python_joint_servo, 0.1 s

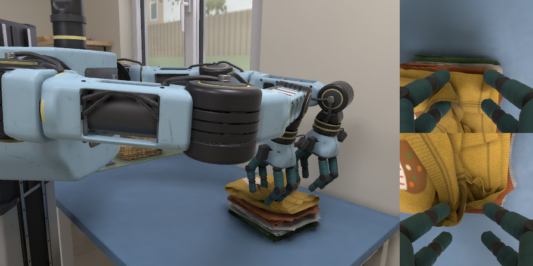R joints 86 13 -88 79 -82 83 -60, 466 41 112, -14 19 -97, 56 -80 -23, 34, tips 18 -25 131, 19 25 131, -19 25 131, -19 -25 131. L joints 92 4 -101 38 -85 97 -22, 588 127 112, -14 19 -97, 56 -79 -23, 34, tips 19 25 131, 19 -25 131, -19 -25 131, -19 25 131. Torso joints 638. Base. Camera 333 -651 392, -3 98 -21, 100 3 1
right.servo_j([1.504, 0.219, -1.538, 1.375, -1.438, 1.453, -1.040])
right.gripper.move(0.034)
right.move_thumb(0.018, -0.025, 0.131)
right.move_index(0.019, 0.025, 0.131)
right.move_middle(-0.019, 0.025, 0.131)
right.move_ring(-0.019, -0.025, 0.131)
left.servo_j([1.604, 0.071, -1.759, 0.660, -1.489, 1.701, -0.380])
left.gripper.move(0.034)
left.move_thumb(0.019, 0.025, 0.131)
left.move_index(0.019, -0.025, 0.131)
left.move_middle(-0.019, -0.025, 0.131)
left.move_ring(-0.019, 0.025, 0.131)
torso.move(0.638)
base.move(0.000, 0.000, 0.000)

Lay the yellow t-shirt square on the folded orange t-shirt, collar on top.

right.servo_j([1.517, 0.218, -1.548, 1.380, -1.453, 1.462, -1.033])
right.move_thumb(0.019, -0.025, 0.131)
right.move_index(0.019, 0.025, 0.132)
left.servo_j([1.608, 0.087, -1.749, 0.687, -1.487, 1.677, -0.366])
left.move_thumb(0.019, 0.025, 0.132)
